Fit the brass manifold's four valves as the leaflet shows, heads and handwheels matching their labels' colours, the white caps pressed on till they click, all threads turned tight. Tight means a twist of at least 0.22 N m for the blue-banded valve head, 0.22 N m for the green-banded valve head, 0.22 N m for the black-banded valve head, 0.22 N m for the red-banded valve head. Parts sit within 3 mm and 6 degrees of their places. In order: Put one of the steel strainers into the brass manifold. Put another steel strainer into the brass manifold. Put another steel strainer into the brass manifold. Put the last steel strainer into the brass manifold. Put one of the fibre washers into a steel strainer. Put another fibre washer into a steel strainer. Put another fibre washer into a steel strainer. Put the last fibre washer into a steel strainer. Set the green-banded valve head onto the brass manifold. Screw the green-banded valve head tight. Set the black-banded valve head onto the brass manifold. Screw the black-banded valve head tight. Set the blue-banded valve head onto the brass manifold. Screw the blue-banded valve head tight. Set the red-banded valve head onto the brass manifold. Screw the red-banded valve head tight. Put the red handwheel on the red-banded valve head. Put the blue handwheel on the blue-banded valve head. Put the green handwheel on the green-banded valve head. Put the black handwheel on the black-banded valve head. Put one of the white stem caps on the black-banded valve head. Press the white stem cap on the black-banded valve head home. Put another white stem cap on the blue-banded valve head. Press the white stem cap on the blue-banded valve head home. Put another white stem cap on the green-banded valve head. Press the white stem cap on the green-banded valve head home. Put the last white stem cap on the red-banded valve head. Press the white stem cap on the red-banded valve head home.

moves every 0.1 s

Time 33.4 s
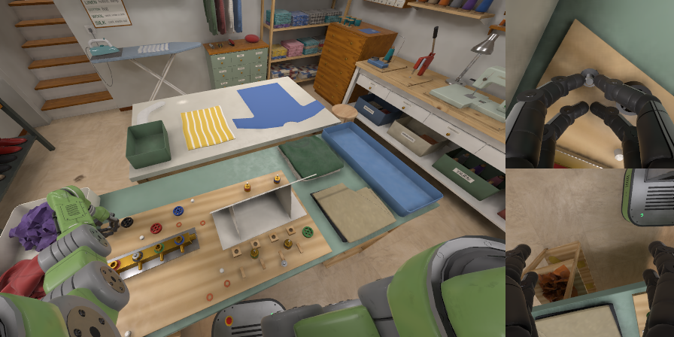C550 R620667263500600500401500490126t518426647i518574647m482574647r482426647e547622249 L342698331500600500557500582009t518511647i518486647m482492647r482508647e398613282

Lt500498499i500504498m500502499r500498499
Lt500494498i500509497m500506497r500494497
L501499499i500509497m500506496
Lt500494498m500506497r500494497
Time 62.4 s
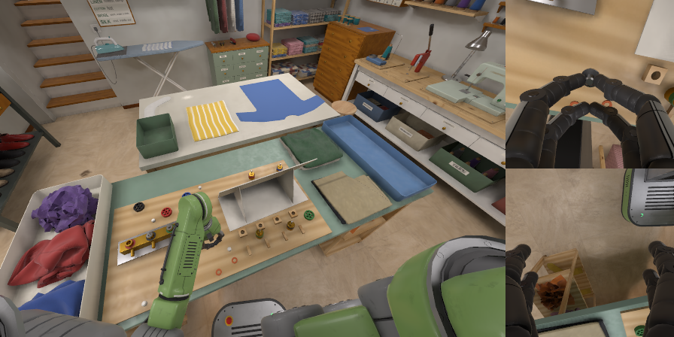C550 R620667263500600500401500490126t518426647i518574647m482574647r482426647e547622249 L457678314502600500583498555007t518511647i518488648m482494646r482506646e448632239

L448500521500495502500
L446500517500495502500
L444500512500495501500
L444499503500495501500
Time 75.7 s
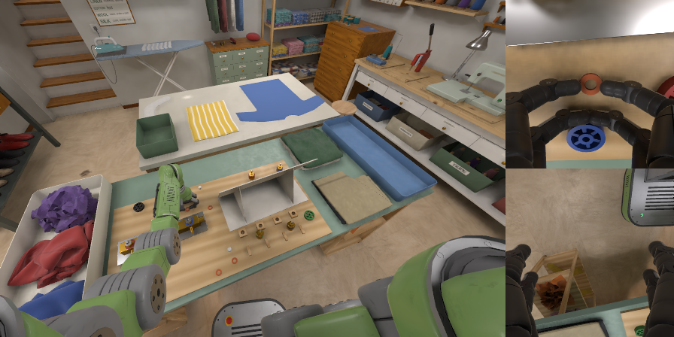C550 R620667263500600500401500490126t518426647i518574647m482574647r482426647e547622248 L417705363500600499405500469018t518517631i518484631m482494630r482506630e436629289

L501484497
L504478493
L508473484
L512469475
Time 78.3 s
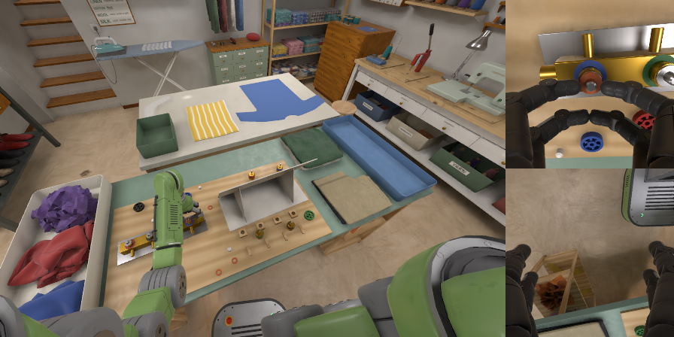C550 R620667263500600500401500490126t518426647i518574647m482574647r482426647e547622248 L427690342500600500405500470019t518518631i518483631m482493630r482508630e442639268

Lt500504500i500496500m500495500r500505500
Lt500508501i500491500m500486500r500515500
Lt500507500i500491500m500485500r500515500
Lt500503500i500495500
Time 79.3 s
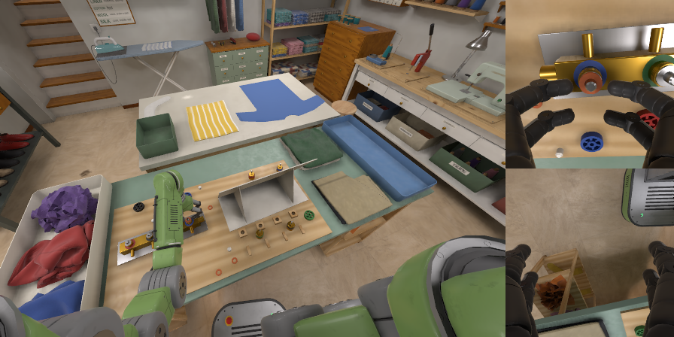C550 R620667263500600500401500490126t518426647i518574647m482574647r482426647e547622248 L427690342500600500405500470033t518525631i518476631m482476631r482524630e442639268

L500490499
L501481500500502499500
L505483504501509499500
L510491508501517498500
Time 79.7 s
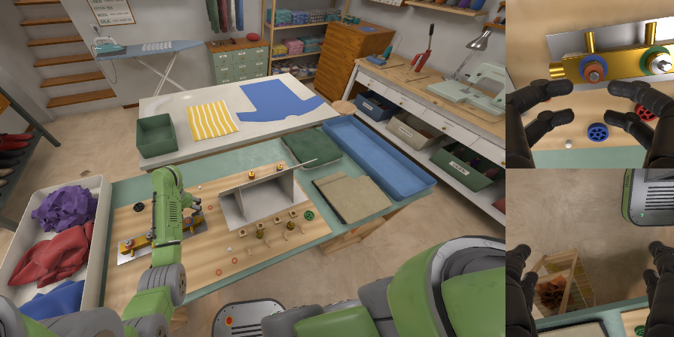C550 R620667263500600500401500490126t518426647i518574647m482574647r482426647e547622249 L429684344501600501402501479033t518525631i518476631m482475631r482524630e442638269

L515498513502528496500
L518503517504538495500
L520507518506542496500
L521508517507543496500
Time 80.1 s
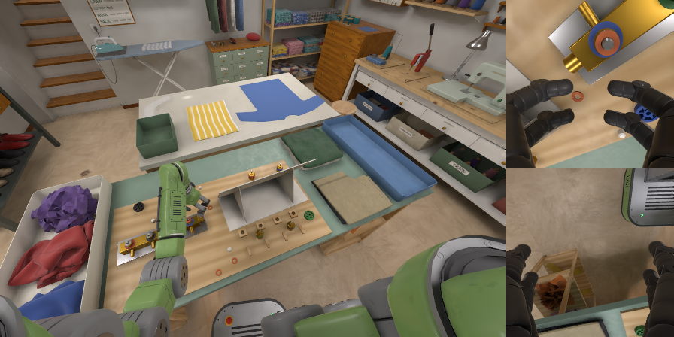C550 R620667263500600500401500490126t518426647i518574647m482574647r482426647e547622248 L437686351508600504406507535033t518525631i518476631m482475631r482524630e443636273

L520509517508543496500
L520509517508542496500
L519509516509540497500
L517509515509535498500
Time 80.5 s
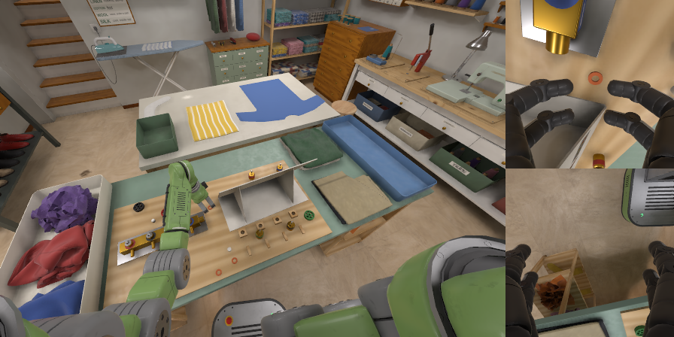C550 R620667263500600500401500490126t518426647i518574647m482574647r482426647e547622248 L446690359517598507445504583033t518525631i518476631m482475631r482524630e444634278

L515508513507523499500
L513506511503510499500
L508503506
L503501501501500500500
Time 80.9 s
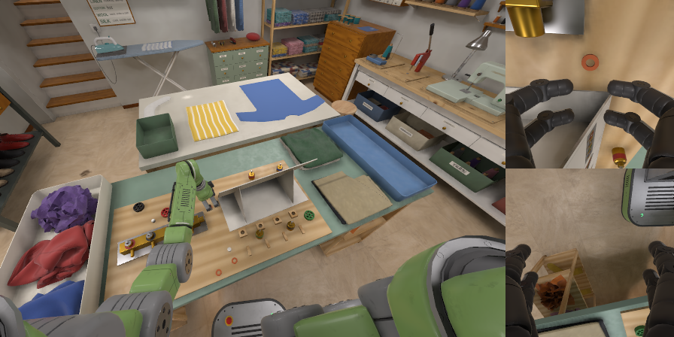C550 R620667263500600500401500490126t518426647i518574647m482574647r482426647e547622248 L451693363519598508458501591033t518525631i518476631m482475631r482524630e445633281

hold
hold
L499499499
hold
L499499499
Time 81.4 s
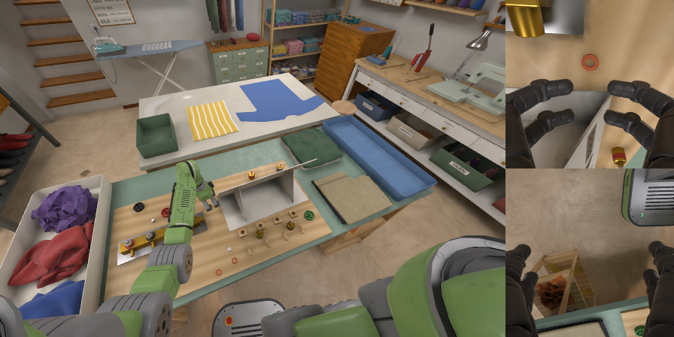C550 R620667263500600500401500490126t518426647i518574647m482574647r482426647e547622248 L450693363519598509458500591033t518525631i518476631m482475631r482524630e445633281

L498499499
hold
hold
hold
L500509500
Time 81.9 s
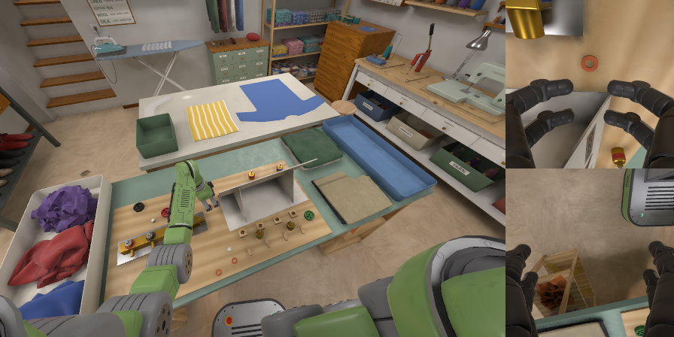C550 R620667263500600500401500490126t518426647i518574647m482574647r482426647e547622248 L450693363519598509458500591033t518525631i518476631m482475631r482524630e445633281

L501518500
L501521499
L500520499
L500516499
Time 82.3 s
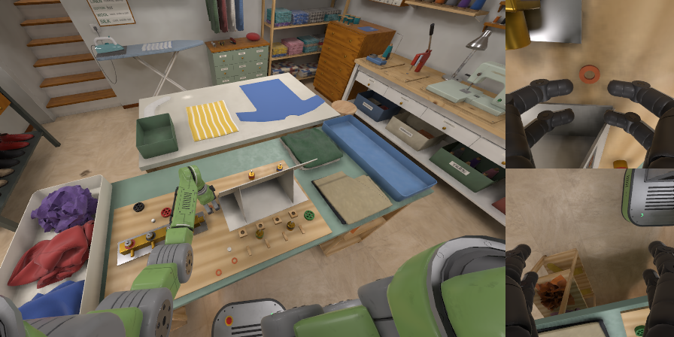C550 R620667263500600500401500490126t518426647i518574647m482574647r482426647e547622248 L450701363519598508458500591033t518525631i518476631m482475631r482524630e445634281

L500512498
L500506498
hold
hold
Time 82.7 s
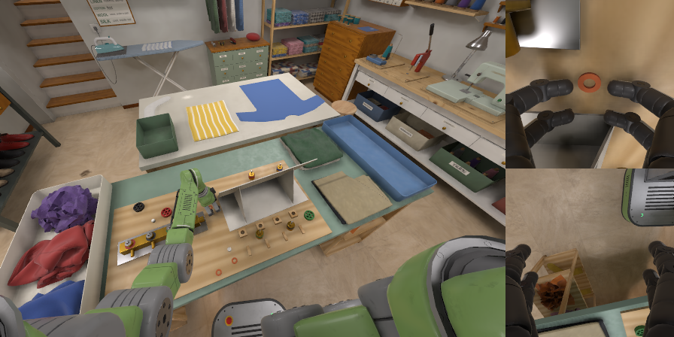C550 R620667263500600500401500490126t518426647i518574647m482574647r482426647e547622249 L450704363519598509458500591033t518525631i518476630m482475631r482524630e445634282

hold
hold
Lt500497500i500502500m500503500r500498500
Lt500495500i500505500m500505500r500496500
Lm500505500
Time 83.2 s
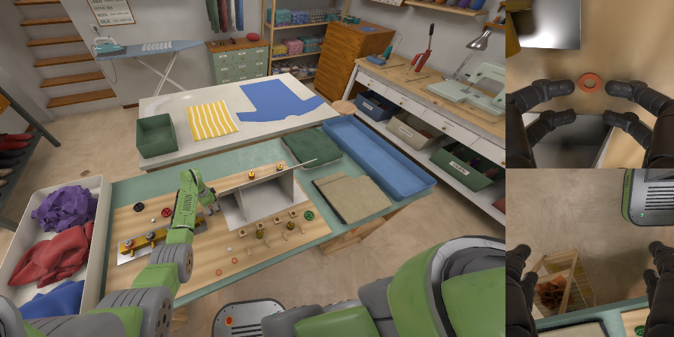C550 R620667263500600500401500490126t518426647i518574647m482574647r482426647e547622248 L450704363519598509457500591027t518521631i518478630m482479631r482521630e445634281

Lt500497500i500505500m500505500r500496500
Lt500498500i500505500m500505500r500496500
Lt500498500m500505500r500496500
Lt500497500i500504500m500505500r500496500
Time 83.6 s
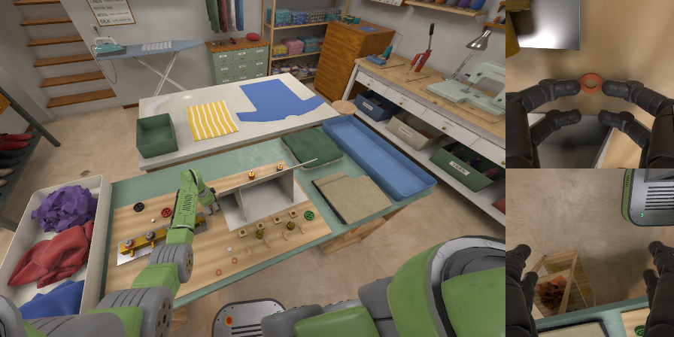C550 R620667263500600500401500490126t518426647i518574647m482574647r482426647e547622248 L450704363519598509458500591019t518519630i518484630m482484631r482517630e445635281

Lt500497500i500504500m500505500r500496500
Lt500499501i500502501m500505500r500496501
Lt500501500i500499500m500505500r500496501
Li500499500m500505500r500495500
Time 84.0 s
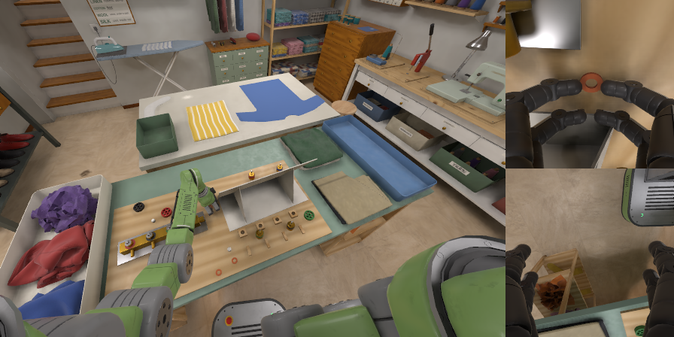C550 R620667263500600500401500490126t518426647i518574647m482574647r482426647e547622249 L450704363518598509458500591018t518518631i518484631m482490631r482512631e445634282

Lm500505500r500495500
Lm500505500r500495500
Lr500495500
Lt500498500i500501500m500501499r500499499
Lt500495499i500504498m500504497r500496497
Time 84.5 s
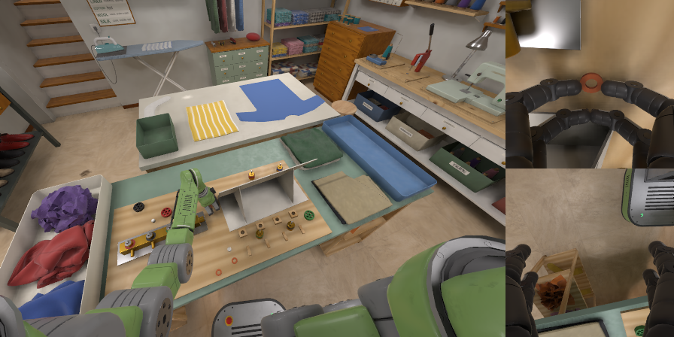C550 R620667263500600500401500490126t518426647i518574647m482574647r482426647e547622248 L450704363519598509458500591017t518517630i518484630m482494631r482508630e445635281

Li500504499r500497498
hold
Lt500497499
Li500506498r500497498
Lt500496499m500504498r500496498
Lt500496498i500507497r500495497
L499497499t500495498m500505498
L499491499
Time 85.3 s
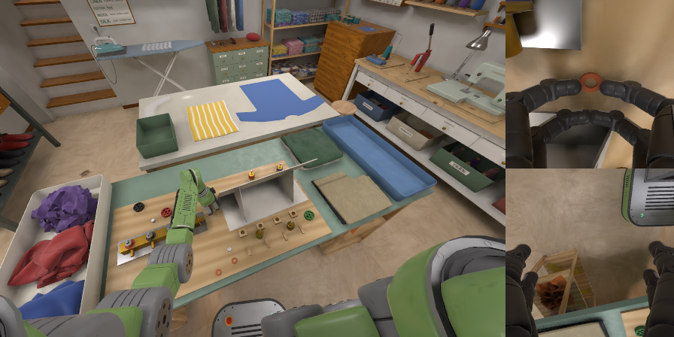C550 R620667263500600500401500490126t518426647i518574647m482574647r482426647e547622248 L450703363519598508458500591017t518517631i518484631m482495630r482507630e445634281

L497480497t500496498i500506497m500504498r500496498
L493472493t500497498i500504498m500503498r500498499
L484468485
L474467476i500505498
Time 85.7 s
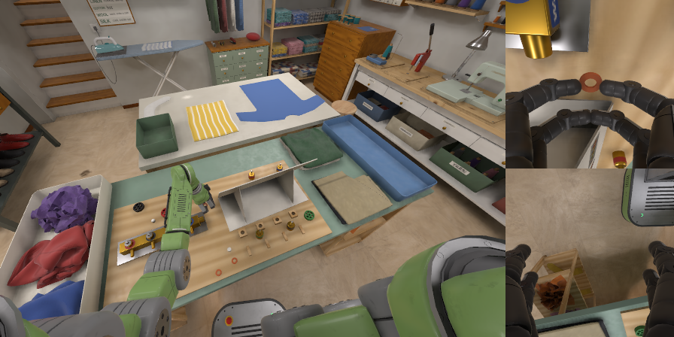C550 R620667263500600500401500490126t518426647i518574647m482574647r482426647e547622248 L445691358518598509457499590017t518517631i518484631m482495630r482508630e444635277

L468472471r500497498
L465477468t500496498i500506497r500496498
L463481467m500504498
L463484466i500507497r500495498
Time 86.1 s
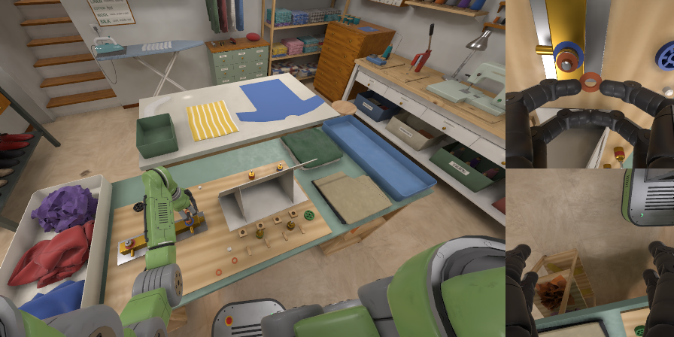C550 R620667263500600500401500490126t518426647i518574647m482574647r482426647e547622249 L431682345519598510457499590017t518517631i518484631m482495630r482507630e440636268

L464489467
L466493469499501500500
L475501476t500495498
L485508485
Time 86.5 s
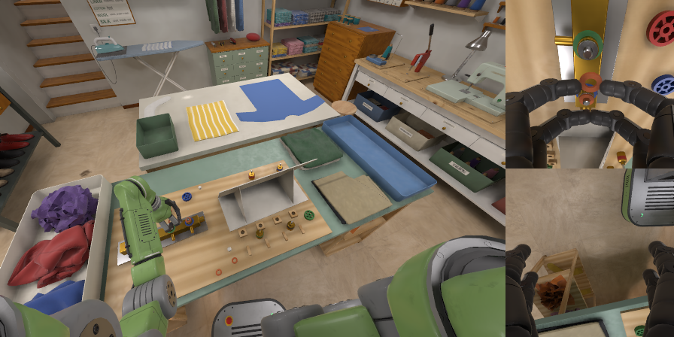C550 R620667263500600500401500490126t518426647i518574647m482574647r482426647e547622249 L419681334519598509458500591017t518517631i518484631m482495630r482507630e438637261

L493507493t500496498i500506498r500496498
L497502498t500497498i500504498m500503499r500498499
Li500505498
hold
Lm500503498
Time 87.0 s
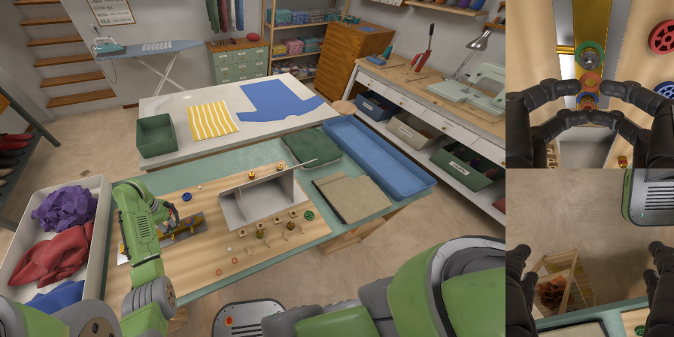C550 R620667263500600500401500490126t518426647i518574647m482574647r482426647e547622249 L417682333519598509458500591017t518517631i518484631m482495631r482508630e438637260

hold
L501500499
hold
hold
L500499499
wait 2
L495503496
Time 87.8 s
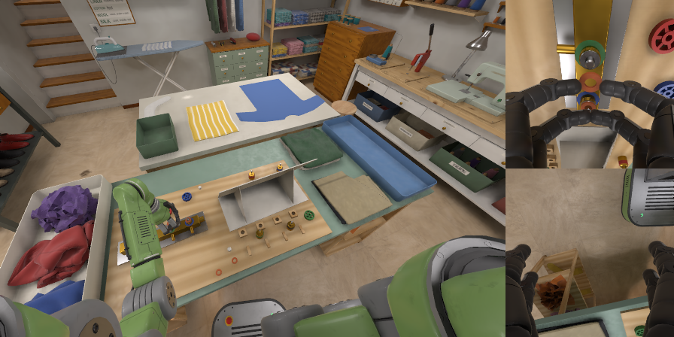C550 R620667263500600500401500490126t518426647i518574647m482574647r482426647e547622249 L417682333519598509458500591017t518517631i518484631m482495630r482508630e438637260

L491507494
L494510496
L498510498
L500511499
